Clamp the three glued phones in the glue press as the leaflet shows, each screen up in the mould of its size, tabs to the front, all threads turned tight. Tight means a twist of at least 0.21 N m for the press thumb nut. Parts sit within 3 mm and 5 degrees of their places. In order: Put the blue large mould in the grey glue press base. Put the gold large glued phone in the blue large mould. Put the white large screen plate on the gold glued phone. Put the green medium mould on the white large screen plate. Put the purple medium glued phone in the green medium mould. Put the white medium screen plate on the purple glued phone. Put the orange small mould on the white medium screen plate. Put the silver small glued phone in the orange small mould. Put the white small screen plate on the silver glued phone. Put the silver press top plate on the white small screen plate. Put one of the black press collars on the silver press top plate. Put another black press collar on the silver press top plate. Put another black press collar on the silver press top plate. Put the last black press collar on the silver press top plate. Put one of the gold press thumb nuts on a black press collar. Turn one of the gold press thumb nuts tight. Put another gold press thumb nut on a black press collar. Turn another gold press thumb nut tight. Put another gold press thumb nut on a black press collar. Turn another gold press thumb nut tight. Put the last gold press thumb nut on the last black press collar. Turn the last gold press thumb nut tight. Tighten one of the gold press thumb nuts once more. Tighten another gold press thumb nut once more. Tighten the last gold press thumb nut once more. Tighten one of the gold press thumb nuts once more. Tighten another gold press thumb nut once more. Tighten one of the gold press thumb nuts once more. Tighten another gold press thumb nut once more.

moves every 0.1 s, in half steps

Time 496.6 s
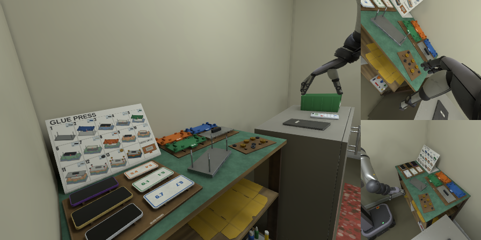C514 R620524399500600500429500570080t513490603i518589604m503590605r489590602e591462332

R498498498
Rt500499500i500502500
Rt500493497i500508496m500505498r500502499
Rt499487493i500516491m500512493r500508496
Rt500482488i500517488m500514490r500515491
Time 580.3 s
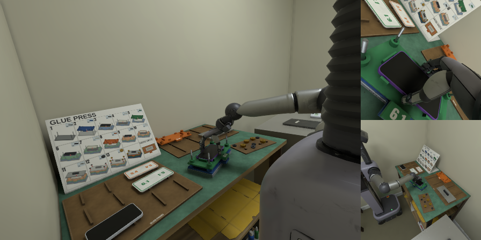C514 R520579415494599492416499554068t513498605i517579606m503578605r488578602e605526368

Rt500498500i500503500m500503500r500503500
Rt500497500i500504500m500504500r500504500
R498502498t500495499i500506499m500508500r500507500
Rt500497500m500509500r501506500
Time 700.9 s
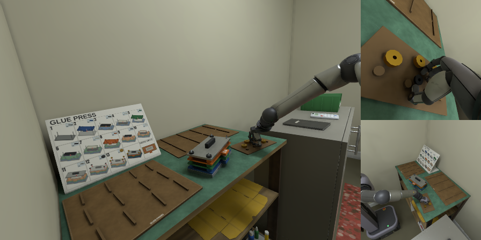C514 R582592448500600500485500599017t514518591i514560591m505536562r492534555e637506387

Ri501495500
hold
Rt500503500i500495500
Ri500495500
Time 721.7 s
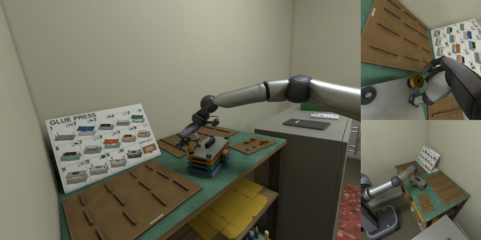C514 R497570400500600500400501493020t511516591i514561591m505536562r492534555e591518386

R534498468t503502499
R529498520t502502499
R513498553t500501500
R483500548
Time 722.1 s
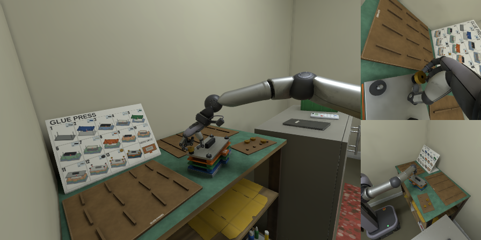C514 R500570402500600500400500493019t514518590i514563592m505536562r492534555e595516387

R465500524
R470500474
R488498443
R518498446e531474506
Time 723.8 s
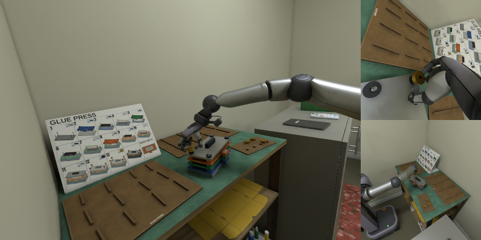C514 R499570403500600500400500493018t513518590i514561591m505536562r492534555e593517387

R494500523
R473498505
R470498466
R489498441
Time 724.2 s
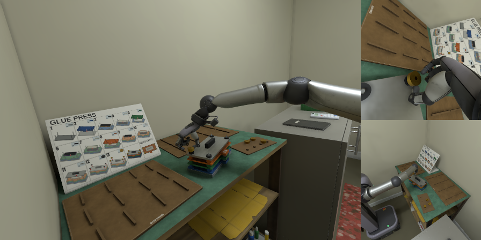C514 R496570403501600501400501493019t510517591i514561591m505536562r492534555e590519386

R518498446
R533500465t506501499
R528498515t504501499
R513500553t501500500
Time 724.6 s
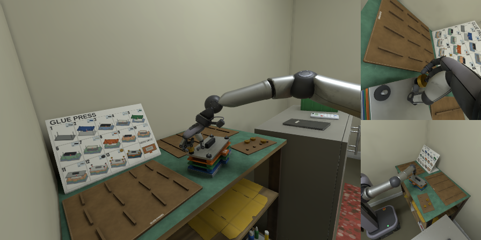C514 R500570398500600501400500493018t514518590i514561591m505536562r492534555e595515387

R483500550
R465502524
R468498474i500498500
R489498441i500499500e503486496
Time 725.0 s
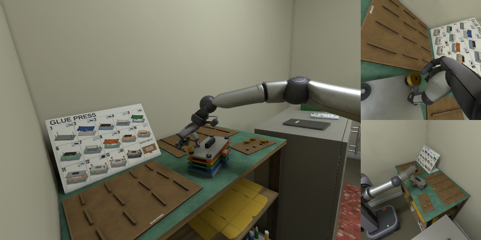C514 R496571403501600500400501493019t512517591i514561592m505536562r492534555e589519386

R518496446e529476507
R532498467
R527498517t503502499
R513498553t501501500
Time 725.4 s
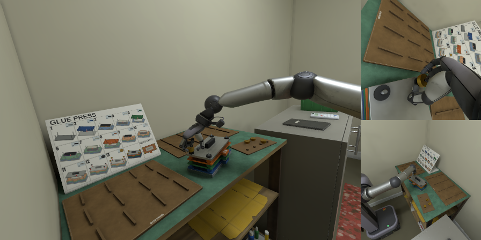C514 R500570400500600500400500492019t514518590i514562592m505536562r492534555e595516387

R483500548
R465500522
R470500474t499500500
R489498441
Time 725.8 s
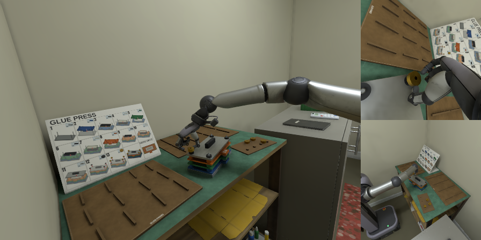C514 R496570403501600500400501493019t511517591i514561592m505536562r492534555e590519386

R518498444
R532498467t504502499
R527498517t503502499
R513500553
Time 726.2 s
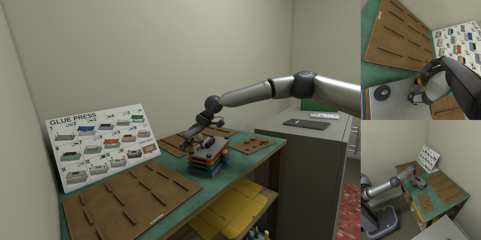C514 R500570398500600501400500493018t514518590i514561592m505536562r492534555e595515387

R483500550
R465502524t499500500
R470498474
R489498441
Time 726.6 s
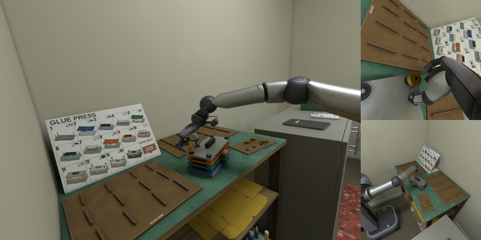C514 R496571403501600500400501493019t511517590i514561592m505536562r492534555e589519386

R518496446t501500500e531476508
R532498467e540482514
R527498517t504502500
R513500553t501501500
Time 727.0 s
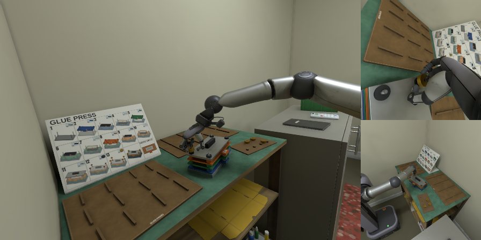C514 R500570400500600500400500492019t514518591i514562592m505536562r492534555e595516387

R483500548
R465500524
R470500474
R489498441
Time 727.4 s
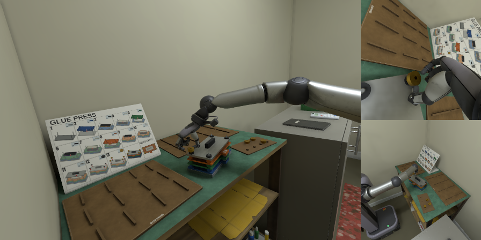C514 R496571403501600500400501493019t511517591i514561592m505536562r492534555e590519386

R518498444
R532498467
R527498517t503502499
R513500553t501500500
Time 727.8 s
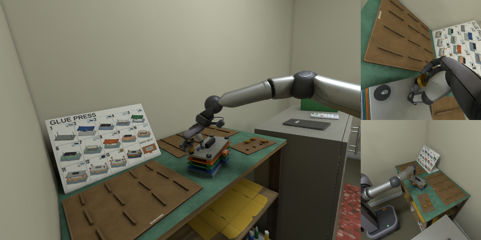C514 R500570399500600500400500492018t514518590i514562592m505536562r492534555e595515387

R483500548
R465500522t499500500
R468498474
R489498441
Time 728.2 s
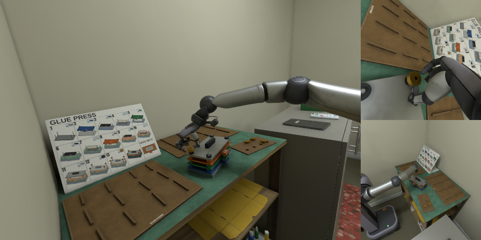C514 R496571403501600500400501493019t511517591i514561592m505536562r492534555e589519386

R518498446e531476508
R532500467t505502499
R527498517t504502499
R513498553t501501500
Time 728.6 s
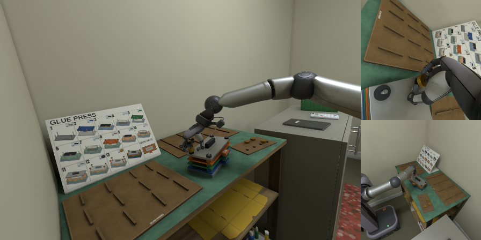C514 R500570399500600500400500492018t515518590i514562592m505536562r492534555e595516387

R483500548
R465500524t499500500
R470500474
R489498441
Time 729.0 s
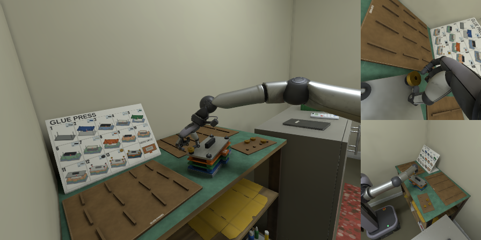C514 R496571404501600500400501493018t513517590i514561592m505536562r492534555e590519386

R518498444
R532500467t505502500
R527498517
R513500553
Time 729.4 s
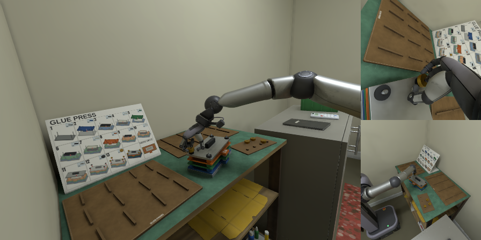C514 R500571399500600500400500492018t514518591i514562592m505536562r492534555e595515387

R483500548
R465500524t499500500
R468498474
R489498441
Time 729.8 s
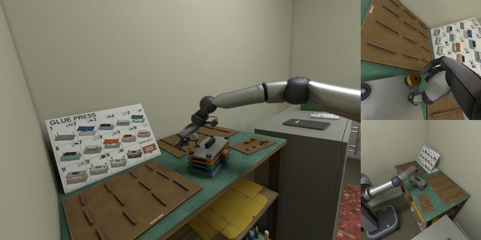C514 R496571403501600500400501493019t511516591i514561592m505536562r492534555e589519386

R518498446
R534498468t505502499e542480514
R527498517t504503499
R513498553t501501500
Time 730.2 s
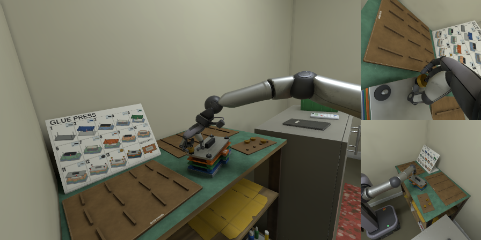C514 R500571399500600500400500492018t514518590i514562592m505536562r492534555e595515387

R483500548
R465500524
R470500474
R486498445
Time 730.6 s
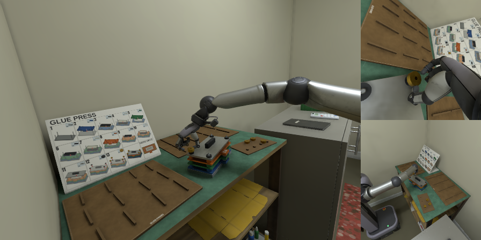C514 R496571403501600500400501493019t511517591i514561592m505536562r492534555e590519386

R507496461
R514496488t504502499
R509498508t504502499
Rt503502499
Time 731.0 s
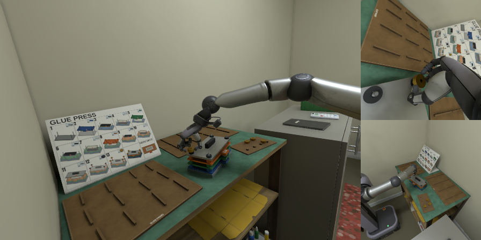C514 R498571401500600500400500493018t514517591i514561592m505536562r492534555e592517386

Rt502502499
Rt500501500
Rt499500500
R500498498i500496500
R502498498500502500500i501495500
